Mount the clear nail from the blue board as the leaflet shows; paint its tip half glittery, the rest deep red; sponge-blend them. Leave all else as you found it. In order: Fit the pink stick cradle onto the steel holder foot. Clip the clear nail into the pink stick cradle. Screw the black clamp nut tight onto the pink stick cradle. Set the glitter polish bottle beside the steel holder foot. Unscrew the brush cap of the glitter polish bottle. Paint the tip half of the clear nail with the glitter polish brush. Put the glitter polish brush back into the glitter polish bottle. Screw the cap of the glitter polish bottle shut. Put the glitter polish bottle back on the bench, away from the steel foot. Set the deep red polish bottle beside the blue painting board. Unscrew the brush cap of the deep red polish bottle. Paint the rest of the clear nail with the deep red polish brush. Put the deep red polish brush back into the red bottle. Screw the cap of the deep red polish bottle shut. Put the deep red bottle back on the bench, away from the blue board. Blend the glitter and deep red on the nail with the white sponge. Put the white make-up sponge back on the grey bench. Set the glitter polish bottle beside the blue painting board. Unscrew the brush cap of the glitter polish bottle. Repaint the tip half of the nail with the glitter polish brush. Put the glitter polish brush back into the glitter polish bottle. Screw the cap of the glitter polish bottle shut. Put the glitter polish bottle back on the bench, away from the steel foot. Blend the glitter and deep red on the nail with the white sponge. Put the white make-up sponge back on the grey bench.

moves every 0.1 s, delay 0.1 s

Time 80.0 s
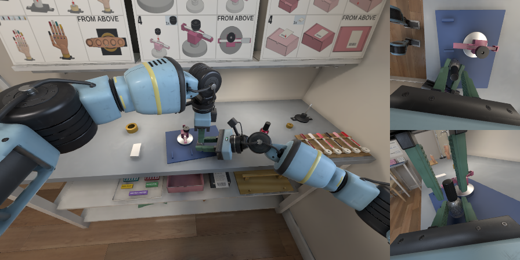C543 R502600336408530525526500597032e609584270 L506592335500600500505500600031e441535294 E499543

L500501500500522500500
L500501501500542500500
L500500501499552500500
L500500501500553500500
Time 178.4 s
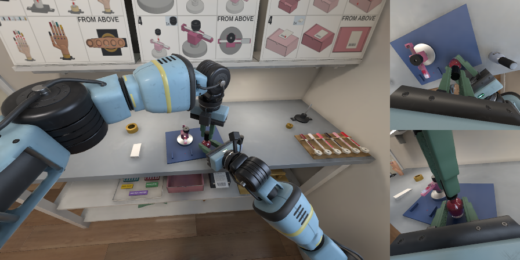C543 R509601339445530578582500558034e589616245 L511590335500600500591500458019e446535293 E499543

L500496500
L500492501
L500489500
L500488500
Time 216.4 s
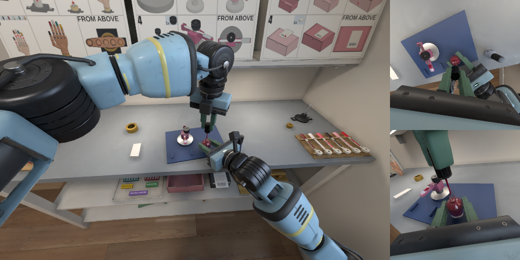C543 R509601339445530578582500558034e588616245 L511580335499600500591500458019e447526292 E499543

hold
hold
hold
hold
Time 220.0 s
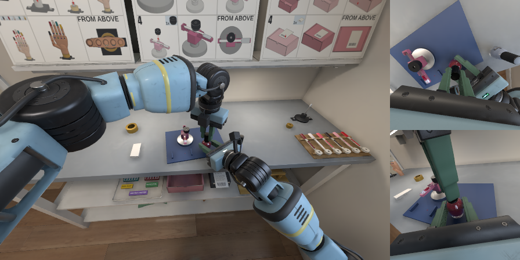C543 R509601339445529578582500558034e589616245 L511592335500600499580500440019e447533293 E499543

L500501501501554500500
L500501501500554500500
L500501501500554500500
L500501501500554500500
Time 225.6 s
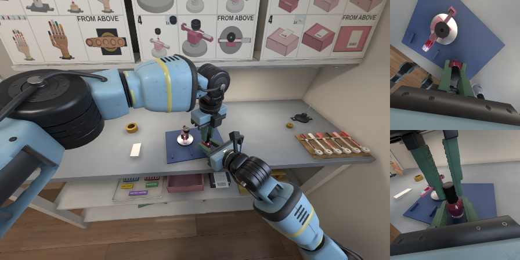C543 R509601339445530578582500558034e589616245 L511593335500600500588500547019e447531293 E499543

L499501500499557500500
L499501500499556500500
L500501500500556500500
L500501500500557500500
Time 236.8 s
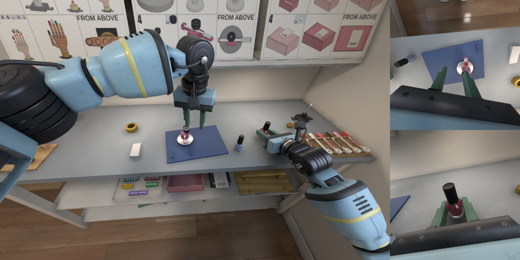C543 R574601357477530593597500524034e610609236 L500577334500600501403500526038e435529293 E499543

hold
R500500500500500500500
hold
hold
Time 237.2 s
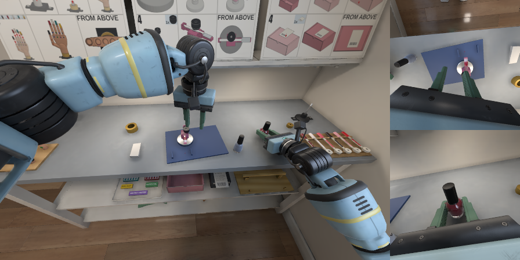C543 R574601357477530593597500524034e610609236 L500577334500600501403500526038e435529293 E499543

hold
hold
R500501500499500500522 L497501499499496500508
R500502499 L494502498497490500500
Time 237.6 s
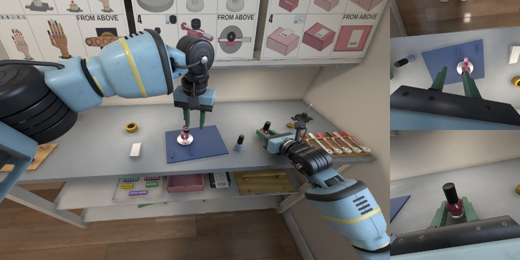C543 R574601357477530593597500524034e610609236 L500577334500600501403500525038e435529293 E499543

R501500494 L489505497496482500500
R503497487 L486506496494474501500
R506490476 L483507496493469500500
R508480468 L483507496493468499500
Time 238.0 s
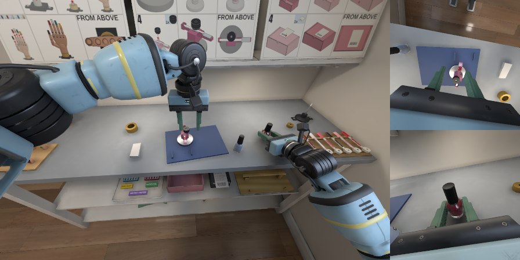C543 R575601353477531592597500524034e611609234 L495579333500600493400500494046e432530293 E499543

R508468468 L482507495493468498500
R505458474 L483507495493467497500
R503453481e518483504 L484507497494467496500
R501453486e517481511 L484506497494467496500e472504494
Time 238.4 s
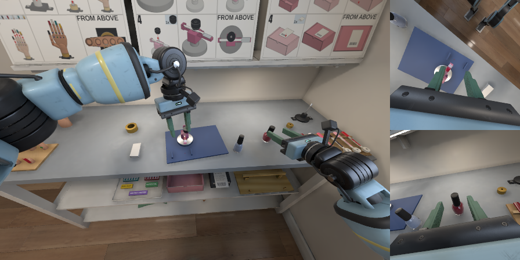C543 R577586340477531592597500524056e618605227 L487583331509598485415500448046e422533292 E499543

R501464490 L484507497494467495500e469504492
R501477494 L484507497495467494500
R500489498 L484507498496467494500
L484506499497468494500
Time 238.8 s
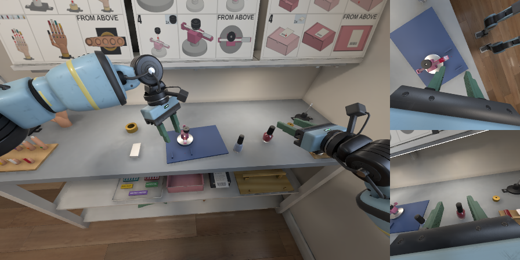C543 R578573336477531592597500524056e623599230 L481585329522596485444500417046e409536289 E499543

R500500500 L484506499498468493500
L484507500499467493500
L484507501500467493500
L483506501500467492500e469500479
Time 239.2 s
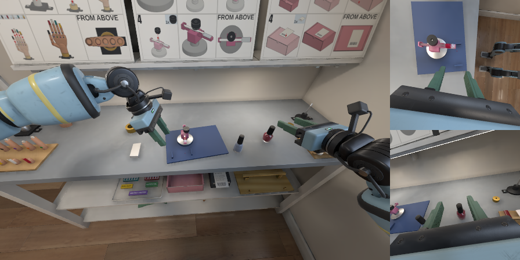C543 R578572336477531592597500524056e623598231 L474588329538593499496500400046e395539282 E499543

L482506501501467492500e469501477
L482506501503467493500e473502478
L481507501503467494500e475502478
L481505502504467493500e478501479
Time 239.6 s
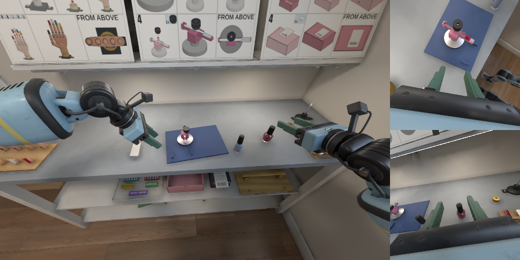C543 R578572336477531592597500524056e623598231 L466591329543588522544501410046e382540273 E499543

L480506502505467494500
L479505502506466495500
L479506502506466495500
L478506502506467495500
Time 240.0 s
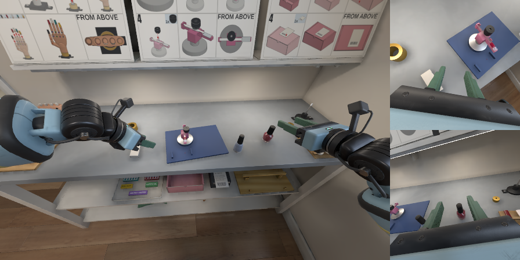C543 R578572336477531592597500524056e624598231 L457593330533582547581501442046e374541265 E499543

L477506501507467496500
L477505500508466498500e502510502
L477505500508467499500e506507507
L479505499507470499500
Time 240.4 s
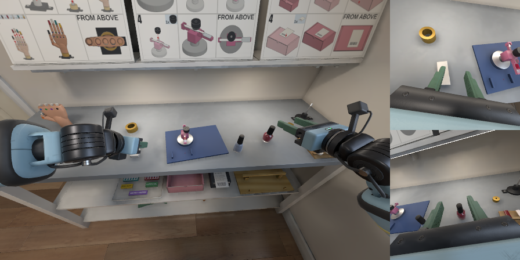C543 R578572336477531592597500524056e624598231 L448596330508575566599501487046e372546263 E499543

L484505499505478499500
L490502499503486500500
L495501499501493500500
hold
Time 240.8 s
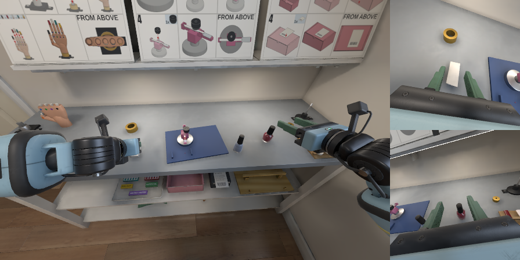C543 R578572336477531592597500524056e623598231 L442598330490571570599500514046e375549266 E499543

hold
hold
hold
hold
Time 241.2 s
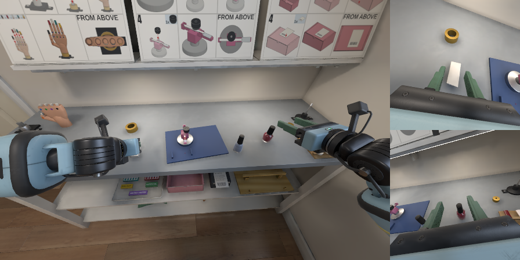C543 R578572336477531592597500524056e623598231 L441598329489571570599500516046e375549267 E499543

hold
hold
hold
hold
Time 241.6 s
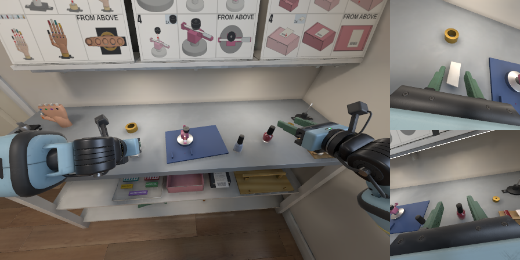C543 R578572336477531592597500524056e623598231 L442598329489571570599500516046e375549267 E499543

hold
hold
hold
hold
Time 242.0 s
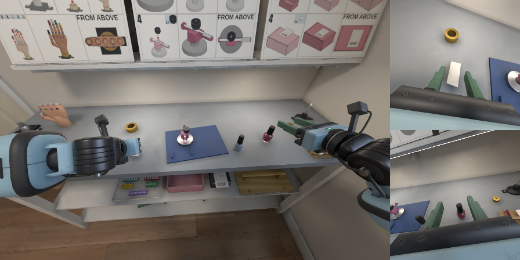C543 R578572336477531592597500524056e623598231 L442598329489571570599500516046e375549267 E499543

hold
hold
hold
hold
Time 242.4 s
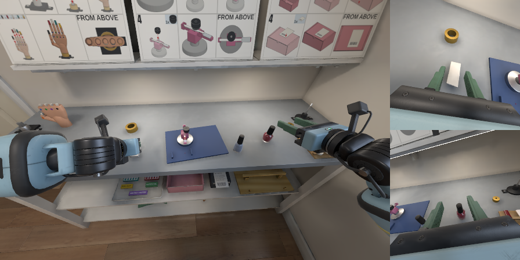C543 R578572336477531592597500524056e623598231 L442598329489571570599500516046e375549267 E499543

hold
hold
hold
hold
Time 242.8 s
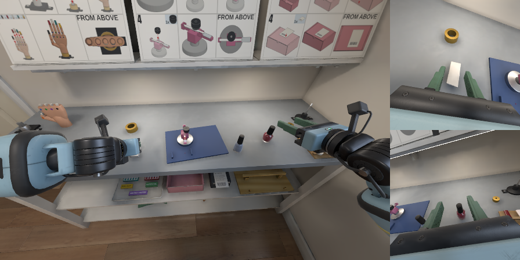C543 R578572336477531592597500524056e623598231 L442598329489571570599500516046e375549267 E499543

hold
hold
hold
hold
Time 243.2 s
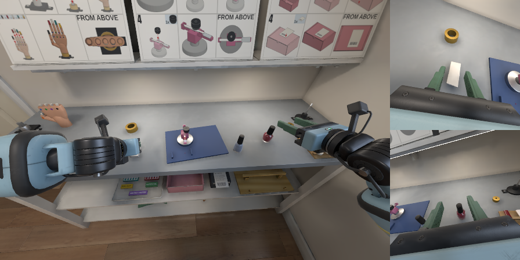C543 R578572336477531592597500524056e623598231 L442598329489571570599500516046e375549267 E499543

hold
hold
hold
hold
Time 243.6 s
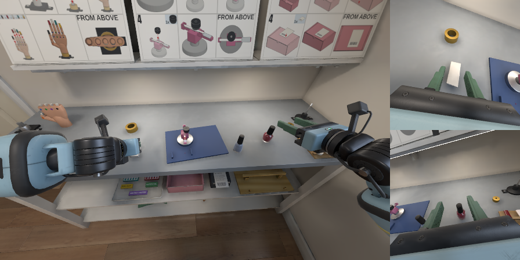C543 R578572336477531592597500524056e623598231 L442598329489571570599500516046e375549267 E499543

hold
hold
hold
hold
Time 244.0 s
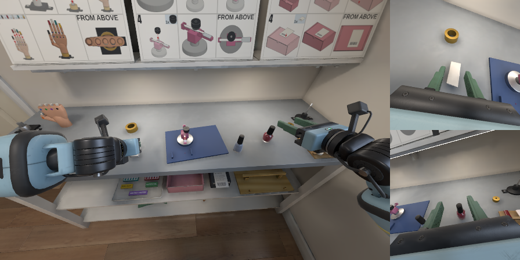C543 R578572336477531592597500524056e623598231 L442598329489571570599500516046e375549267 E499543

hold
hold
hold
hold
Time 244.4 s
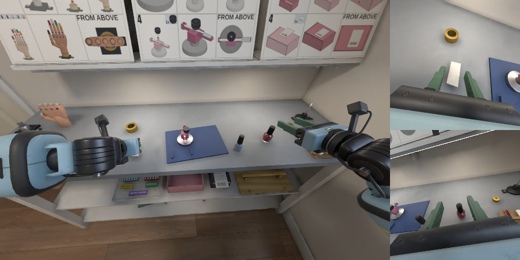C543 R578572336477531592597500524056e623598231 L442598329489571570599500516046e375549267 E499543

hold
hold
hold
hold
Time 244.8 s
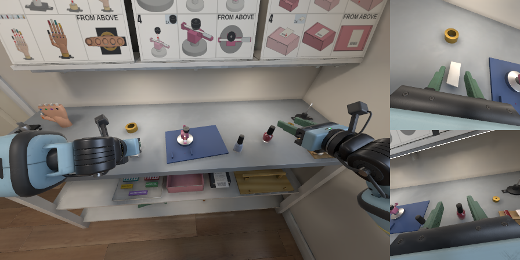C543 R578572336477531592597500524056e623598231 L442598329489571570599500516046e375549267 E499543

hold
hold
hold
hold
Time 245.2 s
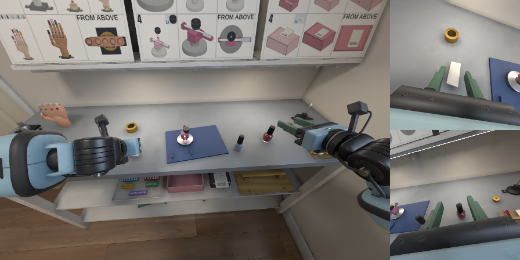C543 R578572336477531592597500524056e623598231 L442598329489571570599500516046e375549267 E499543

hold
hold
hold
hold
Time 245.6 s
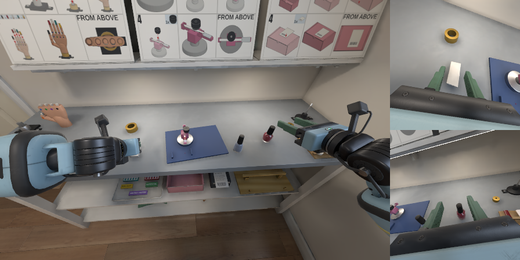C543 R578572336477531592597500524056e623598231 L442598329489571570599500516046e375549267 E499543

hold
hold
hold
hold
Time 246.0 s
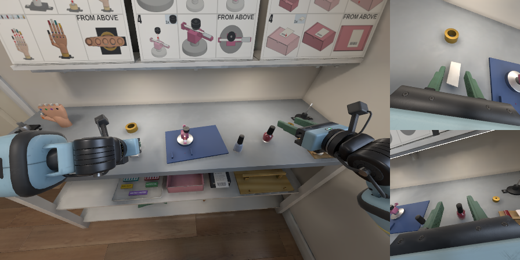C543 R578572336477531592597500524056e623598231 L442598329489571570599500516046e375549267 E499543

hold
hold
hold
hold
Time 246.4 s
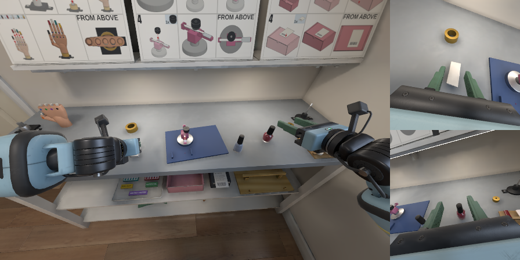C543 R578572336477531592597500524056e623598231 L442598329489571570599500516046e375549267 E499543

hold
hold
L501503500500500500496
L501507501
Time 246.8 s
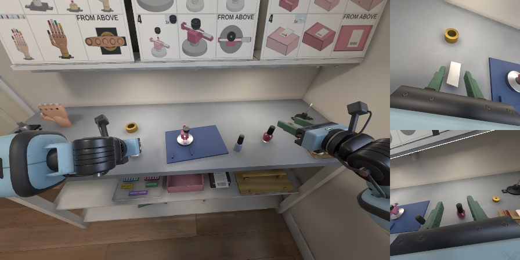C543 R578572336477531592597500524056e623598231 L442598329489571570599500516046e375549267 E499543

L500512502500501500500
L500516502
L500516503
L500513503
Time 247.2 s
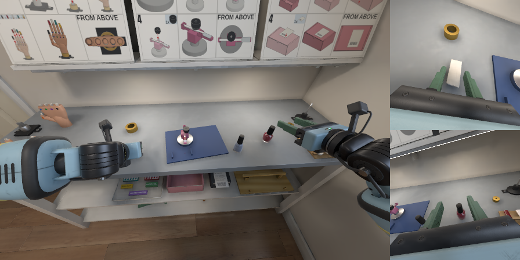C543 R578572336477531592597500524056e623598231 L442603330489571570599500515042e376552267 E499543

L500509502
L500505501500500501482
Le501496502
L500500500
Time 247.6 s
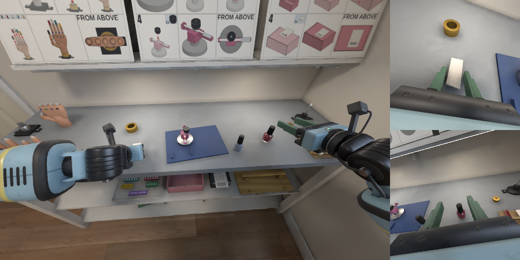C543 R578572336477531592597500524056e623598231 L442607331489571570599501515033e376554267 E499543

L500500500
L500500500
L500496500
L500491500
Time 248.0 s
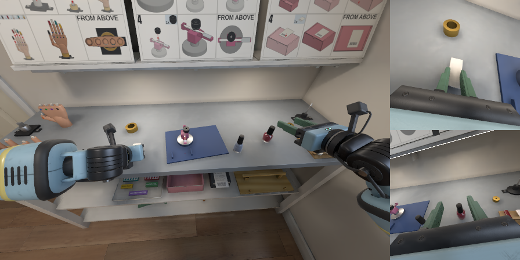C543 R578572336477531592597500524056e623598231 L442607331489571570599501515024e377553267 E499543

L501483499
L504475499499500499500
L513473496495501499500
L524475492489502498500
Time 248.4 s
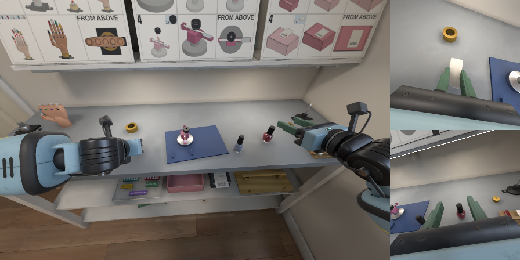C543 R578572336477531592597500524056e623598231 L443598331489572569599500515024e376550268 E499543

L538478488483502497500e526479525
L548479485478502497500
L552480484476503497500
L552482484476503497500
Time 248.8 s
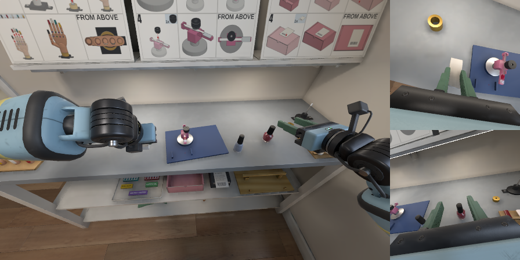C543 R578572336477531592597500524056e623598231 L460588325494588548599500512024e387542277 E499543

L550486487478502497500
L547490492481502498500
L543495498485502498500e541496516
L538499502488502498500e537497512
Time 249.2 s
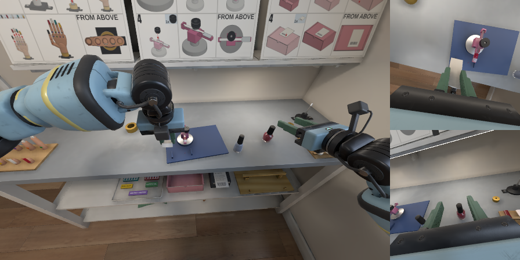C543 R578572336477531592597500524056e623598231 L481583321498598520600501509024e406538288 E499543

L528500503492501499500
L518501502495500499500
L508500502
L502500501
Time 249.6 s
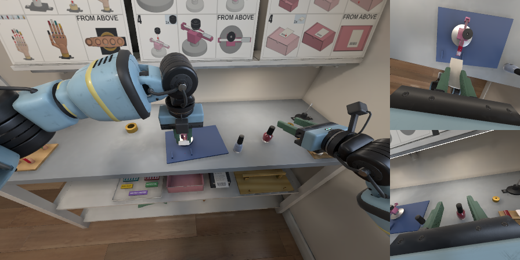C543 R578572336477531592597500524056e623598231 L491583322499600509600500508024e419538292 E499543

hold
hold
hold
hold
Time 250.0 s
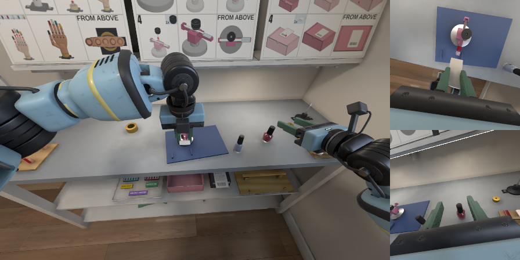C543 R578572336477531592597500524056e623598231 L492583322500600509600500508024e420538292 E499543

hold
hold
hold
hold
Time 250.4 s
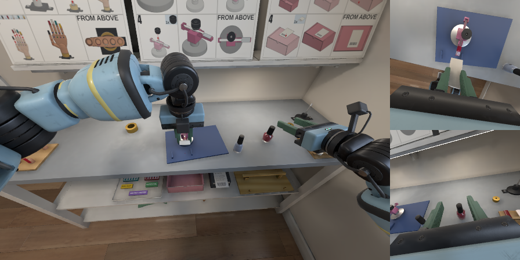C543 R578572336477531592597500524056e623598231 L492583322500600509600500508024e420538292 E499543

hold
hold
hold
hold
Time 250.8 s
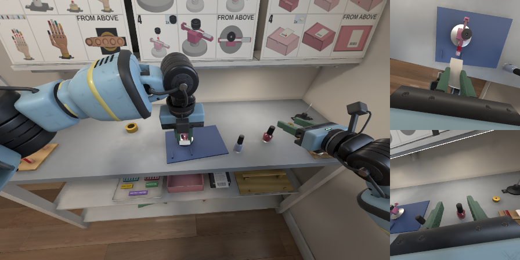C543 R578572336477531592597500524056e623598231 L492583322500600509600500508024e420538292 E499543

hold
hold
hold
hold
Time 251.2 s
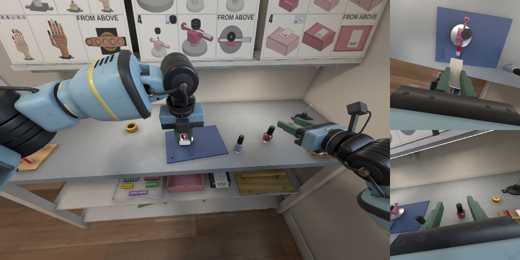C543 R578572336477531592597500524056e623598231 L492583322500600509600500508024e420538292 E499543

hold
hold
hold
hold
